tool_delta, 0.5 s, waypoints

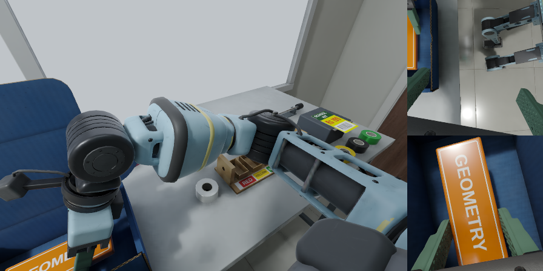R -207 336 138, -36 91 -21, -50 0 86, 58. L -246 160 -71, 41 90 13, 30 0 -95, 110. Base. Head -36 36. Camera 1192, 0 59 81, 100 0 0

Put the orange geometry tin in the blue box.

R484501532501501499515 L500500500500500500500 B500500500
